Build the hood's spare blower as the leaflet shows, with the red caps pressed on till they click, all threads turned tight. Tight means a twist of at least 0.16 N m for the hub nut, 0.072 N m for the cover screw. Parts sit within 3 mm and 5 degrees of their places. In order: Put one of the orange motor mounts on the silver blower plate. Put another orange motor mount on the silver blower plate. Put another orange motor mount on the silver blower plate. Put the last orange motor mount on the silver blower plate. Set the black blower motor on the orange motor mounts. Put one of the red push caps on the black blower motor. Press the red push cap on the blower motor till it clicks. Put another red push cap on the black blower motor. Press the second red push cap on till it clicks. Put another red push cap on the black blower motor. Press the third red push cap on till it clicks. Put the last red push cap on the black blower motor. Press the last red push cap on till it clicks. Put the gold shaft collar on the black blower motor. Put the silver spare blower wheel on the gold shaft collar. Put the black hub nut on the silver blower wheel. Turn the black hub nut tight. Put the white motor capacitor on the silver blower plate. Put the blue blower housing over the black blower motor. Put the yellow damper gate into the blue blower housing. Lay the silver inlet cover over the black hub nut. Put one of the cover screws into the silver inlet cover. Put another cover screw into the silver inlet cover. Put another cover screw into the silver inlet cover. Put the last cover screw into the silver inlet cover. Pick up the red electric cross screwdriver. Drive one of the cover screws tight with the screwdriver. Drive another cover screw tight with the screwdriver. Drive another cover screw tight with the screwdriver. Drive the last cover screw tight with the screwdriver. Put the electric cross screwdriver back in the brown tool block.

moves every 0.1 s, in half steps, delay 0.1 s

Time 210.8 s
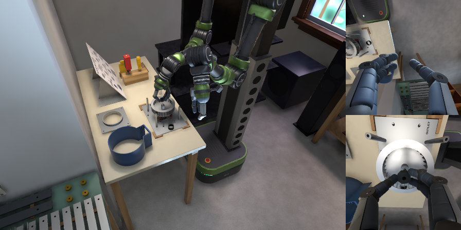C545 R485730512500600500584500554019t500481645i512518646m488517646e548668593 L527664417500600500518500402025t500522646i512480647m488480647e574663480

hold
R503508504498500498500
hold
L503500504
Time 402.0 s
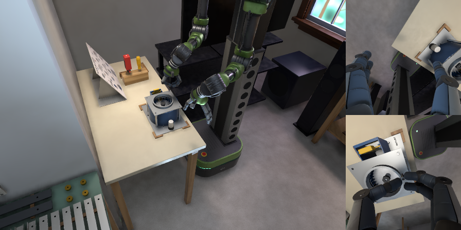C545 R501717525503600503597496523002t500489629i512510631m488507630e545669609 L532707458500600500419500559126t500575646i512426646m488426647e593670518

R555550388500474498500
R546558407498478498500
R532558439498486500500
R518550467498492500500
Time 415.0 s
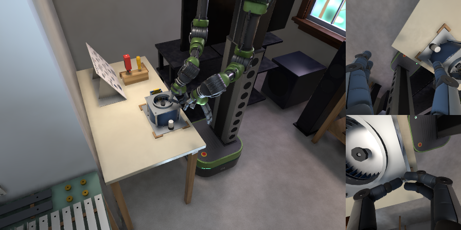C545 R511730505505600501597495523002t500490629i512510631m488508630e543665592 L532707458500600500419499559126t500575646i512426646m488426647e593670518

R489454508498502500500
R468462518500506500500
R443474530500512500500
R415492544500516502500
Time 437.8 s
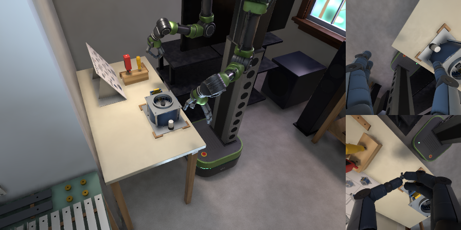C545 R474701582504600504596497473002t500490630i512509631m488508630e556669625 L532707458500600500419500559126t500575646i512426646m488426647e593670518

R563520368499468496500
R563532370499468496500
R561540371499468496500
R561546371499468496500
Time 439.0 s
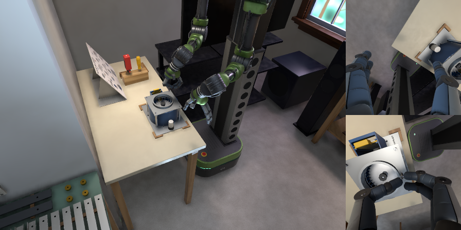C545 R503717521506599509597492524002t500490630i512509631m488508630e544668604 L532707458500600500419499559126t500575646i512426646m488426647e593670518

R554552392499474496500
R545556411499478496500
R530554441
R518548469498492498500
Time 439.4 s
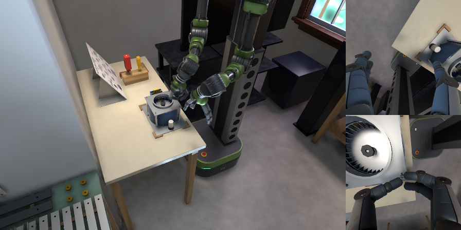C545 R511725504506599511592490538002t500490630i512509631m488508630e542665591 L532707458500600500419499559126t500575646i512426646m488426647e593670518

R509532489
R504518499498498500500
hold
hold
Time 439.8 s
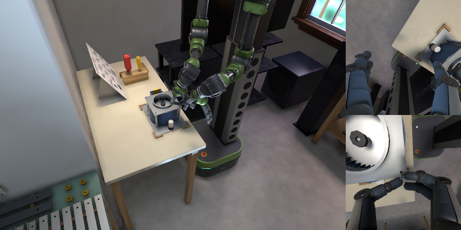C545 R512730501506599510591490540002t500490630i512509631m488508630e542664587 L532707458500600500419499559126t500575646i512426646m488426647e593670518

hold
R500502502
hold
R500504502498500500500
R500506502494500501500
R500508502490500503500
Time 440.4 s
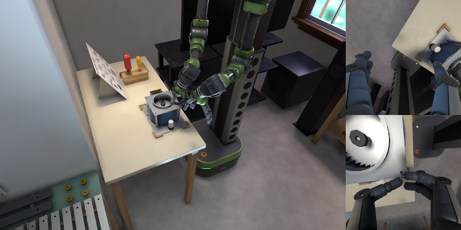C545 R512731501506599510591490540002t500490630i512509631m488508630e542664587 L532707458500600500419499559126t500575646i512426646m488426647e593670518

R500510502488500504500
R502510502490500503500
hold
hold
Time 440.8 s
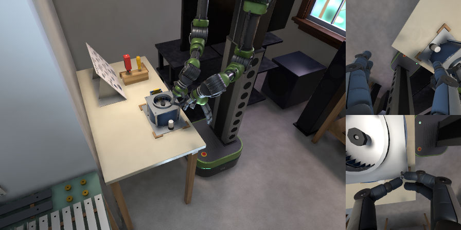C545 R512732501505600505591494541002t500490630i512509631m488508630e543665590 L532707458500600500419499559126t500575646i512426646m488426647e593670518

R500502502498500500500
R500502502
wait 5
R501500504
hold
hold
R501502504
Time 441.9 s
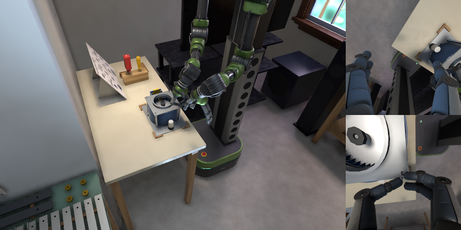C545 R512732501504600504591494541002t500490630i512509631m488508630e543665590 L532707458500600500419499559126t500575646i512426646m488426647e593670518

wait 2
R502504502
R502504500498500500500
R502506500
R502506502
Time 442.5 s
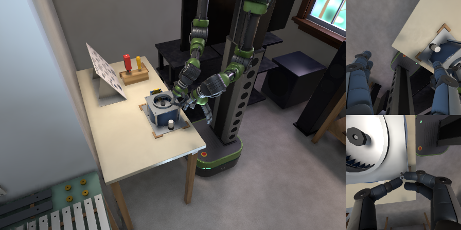C545 R512732501504600504591494541002t500490630i512509631m488508630e543665591 L532707458500600500419499559126t500575646i512426646m488426647e593670518

R502508502
hold
R500506502
R500506502
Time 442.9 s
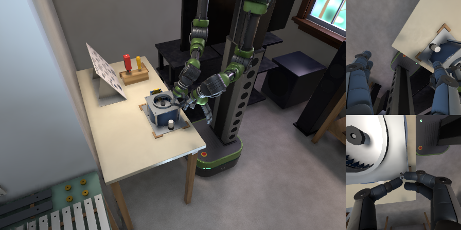C545 R513733501504600503591495541002t500490630i512509631m488508630e543665591 L532707458500600500419499559126t500575646i512426646m488426647e593670518

hold
hold
hold
R503502504
hold
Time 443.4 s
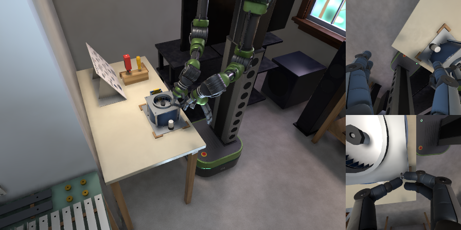C545 R512734501504600503591495541002t500490630i512509631m488508630e543665590 L532707458500600500419499559126t500575646i512426646m488426647e593670518

hold
R503504504
hold
R501506504
R500506502
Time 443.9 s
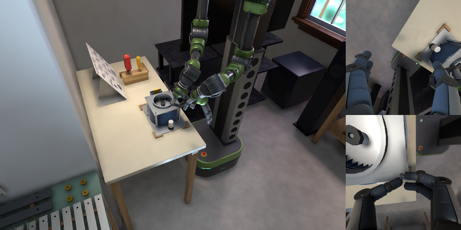C545 R513734501504600503591495541002t500490630i512509631m488508630e543665591 L532707458500600500419499559126t500575646i512426646m488426647e593670518

R500506502
hold
hold
hold
Rt500501499i500500499
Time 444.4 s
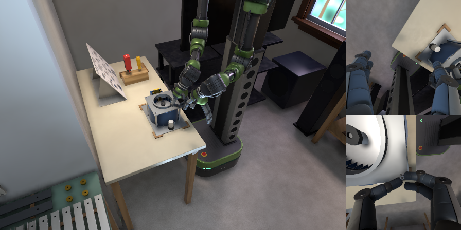C545 R513735501504600503591495541002t500490630i512509631m488508630e543665591 L532707458500600500419499559126t500575646i512426646m488426647e593670518

Ri500499500
Rt500499500i500501500m500501500
Rt500497500i500502500m500503500
Rt500496500i500503500m500504500
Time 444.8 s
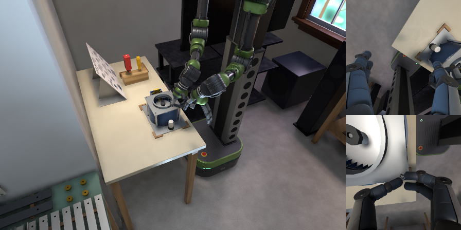C545 R513735501504600503591495541002t500490630i512510632m488508630e543665591 L532707458500600500419499559126t500575646i512426646m488426647e593670518

Rt500495500i500504500m500505500
Rt500496500i500504499m500505500
hold
hold
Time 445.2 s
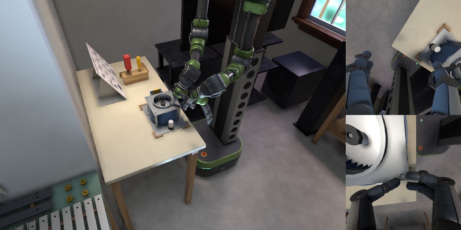C545 R513735501504600503591495541012t500485630i512514631m488513630e543665591 L532707458500600500419499559126t500575646i512426646m488426647e593670518

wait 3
Rt500498502i500502502m500503502
Rt500485512i500514512m500515512
Rt500464518i500536518m500536518
Rt500448515i500547513m500547513
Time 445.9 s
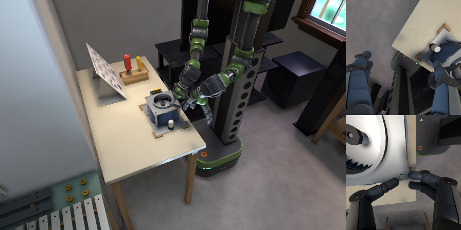C545 R513734501504600503591495541020t500482632i512519635m488519635e543665591 L532707458500600500419499559126t500575646i512426646m488426647e593669518

Rt500447508i500542503m500542504
hold
Rt500469495i500512498m500511498
Rt500481494m500504499
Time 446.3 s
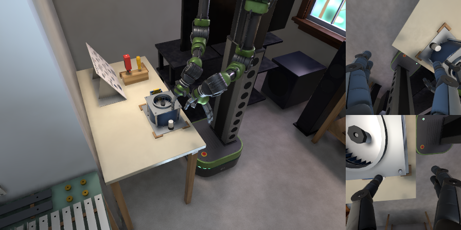C545 R514731501501600501591499541116t500437648i512570648m488570648e544665591 L533706459499600500419499559126t500575646i512426646m488426647e593669518

Rt500489496
R497514506t500509500i500491500m500492499
R499500508t500517503i500488500m500488500
R499484508i500489499m500489499
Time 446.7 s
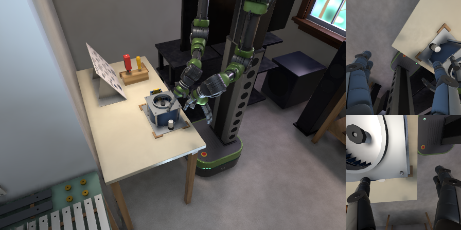C545 R513733501500600501591499541126t500420643i512572647m488571647e544665592 L532707458499600500419499559126t500575646i512426646m488426647e593670518

R499464510505502493500t500518503i500490500m500489500
R489452522503508496500t500516502i500489500m500489500
R469448539502516498500t500513500i500488500m500488500
R448454564502526500500t500511500i500489500m500489500
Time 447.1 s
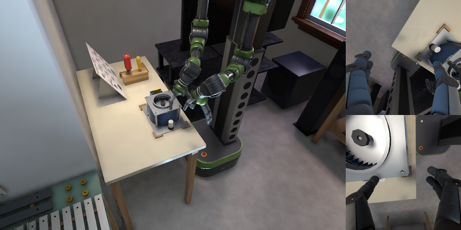C545 R512729502503600503591496540099t500440646i512556647m488556647e543665592 L532707458500600500419499559126t500575646i512426646m488426647e593670518

R427464587502534500500t500511500i500489500m500489500
R415470600500540502500t500512500i500489500m500490500
R408474607500544502500t500511500i500496500m500495500
R406474610500546502500t500505500i500495500m500496500
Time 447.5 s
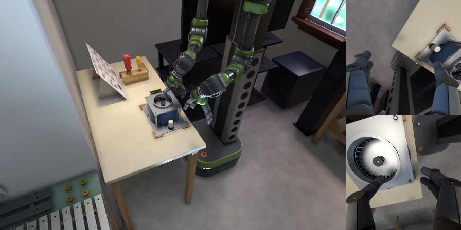C545 R502722513504600503597496525072t500454646i512543647m488542647e542667599 L532707458499600500419499559126t500575646i512426646m488426647e593670518

R406474610503546504500t500501500i500499500m500499500
R406474612503546504500t500501500i500497500m500498500
R406474612503546504500i500499500m500499500
R406474612503546504500t500502500i500499500
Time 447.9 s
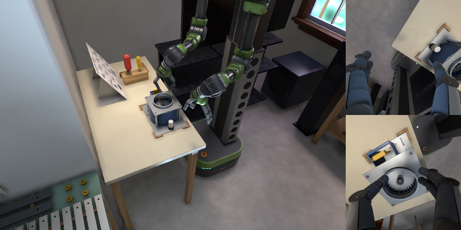C545 R487718530503600502600497500063t500459646i512539647m488539647e542668606 L532707458499600500419499559126t500575646i512426646m488426647e593670518

R406474610500546502500i500499500m500499500
R406474610501546504500
R406476610501546504500
R406474610503546504500
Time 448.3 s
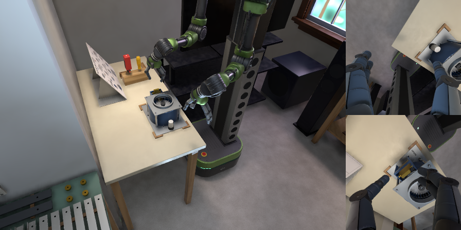C545 R472713547503600501597498475061t500461646i512538647m488538647e541669609 L532707458499600500419499559126t500575646i512426646m488426647e593670518

R406474610502546502500
R406474610500546502500
R406474610500546502500
R406474612501546504500
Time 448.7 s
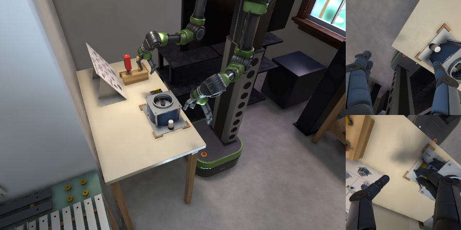C545 R457709564502600501588499452060t500461646i512538647m488538647e537668609 L532707458499600500419499559126t500575646i512426646m488426647e593670518

R406474610501544504500
R406474612502544502500
R404474610500546502500
R406474610500546502500
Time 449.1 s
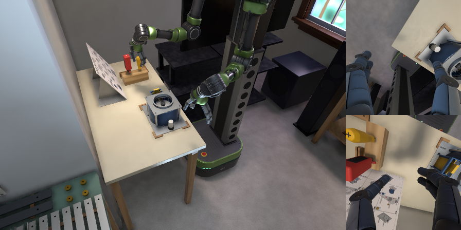C545 R442705581501600500573499432060t500461646i512538647m488538647e529667609 L532707458499600500419499559126t500575646i512426646m488426647e593670518

R408474607500546502500
R415482600500540502500
R429496586500536502500
R448514564500526502500
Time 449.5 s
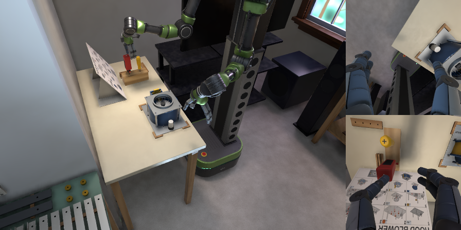C545 R427701597501600499555499416060t500461646i512538647m488538647e517663609 L532707458500600500419499559126t500575646i512426646m488426647e593670518

R471526538
R486528518
R497520506
hold
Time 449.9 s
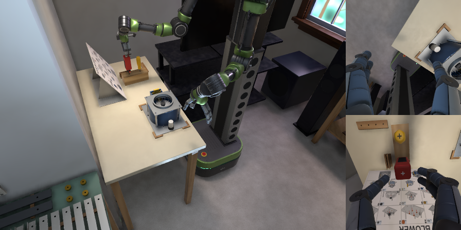C545 R420704605500600499545499411060t500461646i512538647m488538647e511661610 L532707458500600500419500559126t500575646i512426646m488426647e593670518

hold
hold
hold
hold
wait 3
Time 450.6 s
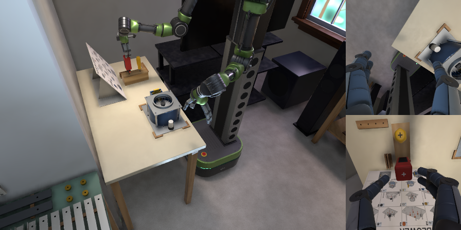C545 R420705605500600500545500411060t500461646i512538647m488538647e511661610 L532707458500600500419500559126t500575646i512426646m488426647e593670518

R504514499500502500500
R504528499
R504548499502504500500
R502560500
R502566500
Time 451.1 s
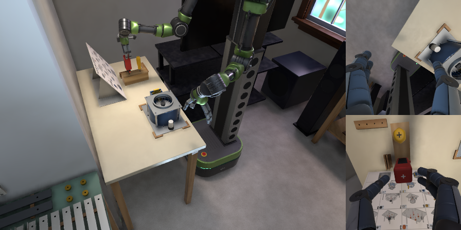C545 R420708605500600500544500410060t500461646i512538647m488538647e511661610 L532707458500600500419499559126t500575646i512426646m488426647e593670518

R502562500
R502552502
R502542502
R502528502
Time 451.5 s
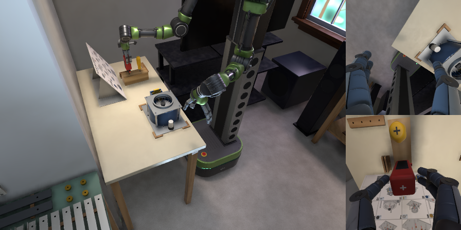C545 R420717605500600501543500410060t500461646i512538647m488538647e511661610 L532707458500600500419499559126t500575646i512426646m488426647e593670518

hold
hold
hold
hold
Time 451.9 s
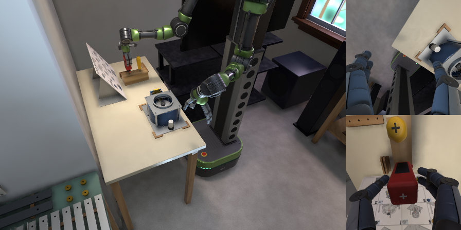C545 R420721605500600501543500410060t500461646i512538647m488538647e511661610 L532707458500600500419499559126t500575646i512426646m488426647e593670518

Rt500505500i500495500m500495500
hold
Rt500505500i500495500m500495500
Rt500505500i500495500m500495500
Rt500505500i500494500m500495500
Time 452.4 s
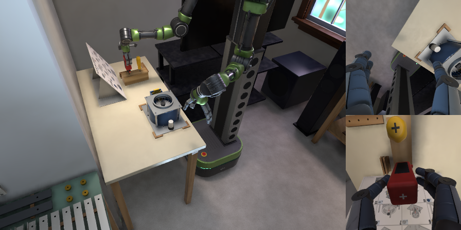C545 R420721605500600500543500410050t500466646i512533647m488533647e511661610 L532707458500600500419499559126t500575646i512426646m488426647e593670518

Rt500506500i500494500m500495500
Rt500506500i500494500m500494500
Rt500502500i500494500m500494500
Rt500500499i500499500m500498500
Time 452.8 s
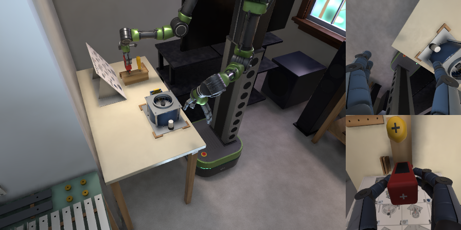C545 R420721605500600501543500410039t500471646i512528647m488528647e511661610 L532707458500600500419499559126t500575646i512426646m488426647e593670518

Rt500514496i500490497m500490497
Rt500528489i500481493m500481493
Rt500536483i500473489m500473490
hold
Rt500533485i500472490m500473490
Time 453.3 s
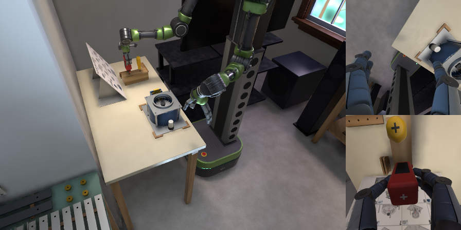C545 R420721605500600500543500410036t500474645i512526647m488526647e511661610 L532707458500600500419500559126t500575646i512426646m488426647e593670518

Ri500472489
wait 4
R500498502
hold
hold
R502484500
R502472500
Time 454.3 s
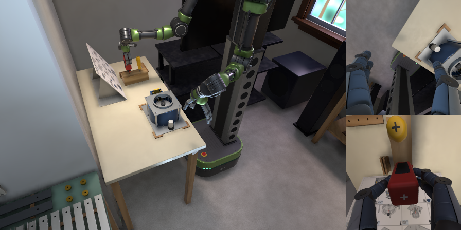C545 R420721605500600500543500410035t500474644i512526647m488526647e511661610 L532707458500600500419500559126t500575646i512426646m488426647e593670518

R502454500
R502444502
R502436502
R502434502
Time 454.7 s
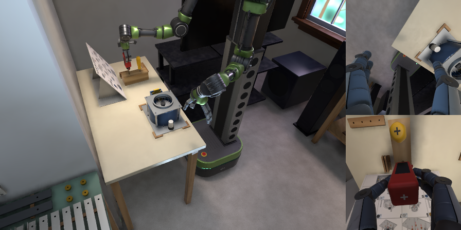C545 R420714605500600500543500410035t500474644i512526647m488526647e512661610 L532707458500600500419500559126t500575646i512426646m488426647e593670518

R502434500
R502434498
R507434489500498500500
R517434474500492500500
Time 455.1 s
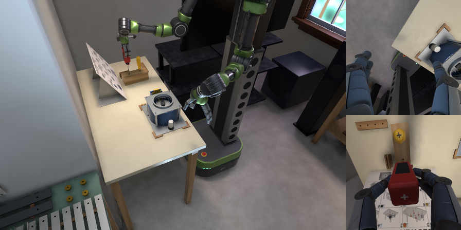C545 R420704605500600500543500410035t500474644i512526647m488526647e511661610 L532707458500600500419500559126t500575646i512426646m488426647e593670518

R532444441500482500500
R546454409500472500500
R559464385500466500500
R565468372500462500500
